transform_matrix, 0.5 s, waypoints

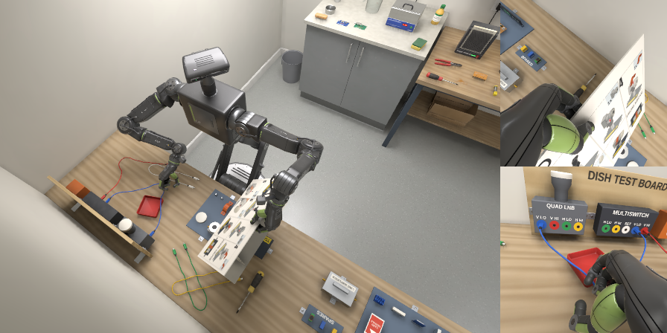R 403 -52 64, 37 39 -84, 89 -42 20, 14, tips 18 26 106, 17 67 108, 6 43 74, -10 40 66, -21 39 59. L 413 502 404, 22 -66 -72, -49 -71 50, 0, tips 21 -46 120, 22 -59 124, 5 -51 121, -10 -43 56, -22 -42 51. Base. Camera 691 735 1364, -41 -33 -85, -56 83 -5
right matrix: 0.274 0.886 0.375 0.403 0.819 -0.419 0.392 -0.052 0.505 0.199 -0.840 0.064; gripper: 0.014; thumb: 0.018 0.026 0.106; index: 0.017 0.067 0.108; middle: 0.006 0.043 0.074; ring: -0.010 0.040 0.066; little: -0.021 0.039 0.059
left matrix: 0.841 -0.493 0.224 0.413 -0.241 -0.712 -0.660 0.502 0.484 0.501 -0.717 0.404; gripper: 0.000; thumb: 0.021 -0.046 0.120; index: 0.022 -0.059 0.124; middle: 0.005 -0.051 0.121; ring: -0.010 -0.043 0.056; little: -0.022 -0.042 0.051
base: 0.000 0.000 0.000

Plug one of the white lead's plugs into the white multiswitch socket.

right matrix: 0.269 0.890 0.369 0.405 0.823 -0.411 0.393 -0.050 0.501 0.197 -0.843 0.063; middle: 0.006 0.044 0.073; ring: -0.010 0.040 0.065
left matrix: 0.843 -0.491 0.221 0.416 -0.237 -0.707 -0.666 0.505 0.483 0.509 -0.712 0.404; thumb: 0.019 -0.087 0.086; index: 0.019 -0.034 0.111; middle: 0.005 -0.033 0.109; ring: -0.010 -0.044 0.056; little: -0.021 -0.041 0.052
base: -0.026 -0.025 -0.004
